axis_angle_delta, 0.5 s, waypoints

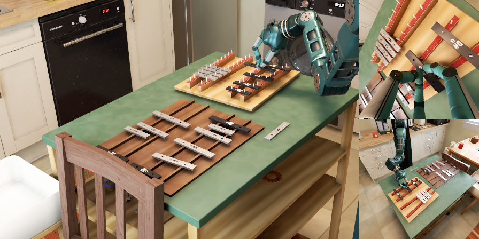R 642 -74 95, 40 26 -88, -70 -54 -47, 5, tips 0 1 147, 17 10 153, -10 6 153. Base. Camera -758 879 802, 80 -36 -48, -43 -90 -5

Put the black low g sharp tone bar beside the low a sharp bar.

position: 0.0 -1.0 -0.8; rotation: -0.30 0.89 -0.34 2.2; gripper: 0.0; thumb: 0.0 -0.8 0.4; index: -0.5 -0.3 -0.2; middle: 0.4 -0.2 -0.2
base: 0.0 0.0 0.0
